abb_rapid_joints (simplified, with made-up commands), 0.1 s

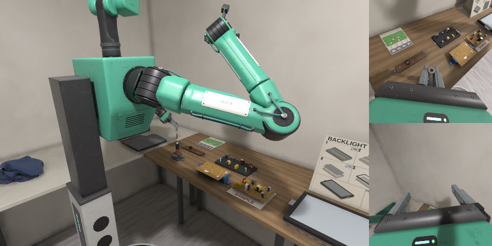R joints 60 57 -10 140 -113 68 38, 476 -219 745, 83 55 -7, 55 -84 0, 110. L joints 37 60 -62 122 -134 42 18, 531 181 235, 50 -50 -70, -71 -71 0, 13. Torso joints 826. Base. Camera -336 -841 690, 64 70 -31, 73 -68 -3
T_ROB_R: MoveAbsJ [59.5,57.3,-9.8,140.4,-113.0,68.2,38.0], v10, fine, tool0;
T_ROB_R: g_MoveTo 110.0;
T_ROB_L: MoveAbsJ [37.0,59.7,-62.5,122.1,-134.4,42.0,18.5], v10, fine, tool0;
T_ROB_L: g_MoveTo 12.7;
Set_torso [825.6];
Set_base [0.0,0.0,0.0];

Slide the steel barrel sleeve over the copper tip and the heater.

T_ROB_L: MoveAbsJ [36.4,59.4,-62.6,121.6,-135.0,41.5,18.4], v30, fine, tool0;
T_ROB_L: g_MoveTo 0.1;
Set_base [0.1,0.1,0.0];
